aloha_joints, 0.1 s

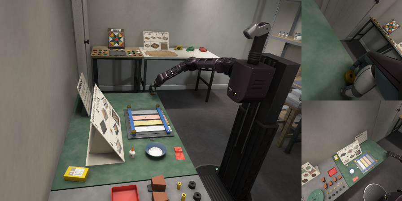R joints 68 64 -107 55 56 -43 89, 474 -583 13, 0 0 -100, 38 -92 0, 28, tips 13 11 104, 13 67 105, 6 37 62, -8 34 56, -18 33 50. Torso joints 693. Base. Camera 848 950 765, -21 -86 -46, -98 20 7
[1.192, 1.113, -1.862, 0.968, 0.984, -0.750, 1.545, 0.35, 0.013, 0.011, 0.104, 0.013, 0.067, 0.105, 0.006, 0.037, 0.062, -0.008, 0.034, 0.056, -0.018, 0.033, 0.050, 0.693, 0.000, 0.000, 0.000]

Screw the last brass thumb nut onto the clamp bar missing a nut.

[1.193, 1.113, -1.862, 0.969, 0.983, -0.751, 1.545, 0.27, 0.013, 0.016, 0.104, 0.013, 0.062, 0.105, 0.006, 0.037, 0.062, -0.008, 0.034, 0.056, -0.017, 0.033, 0.049, 0.693, 0.000, 0.000, 0.000]
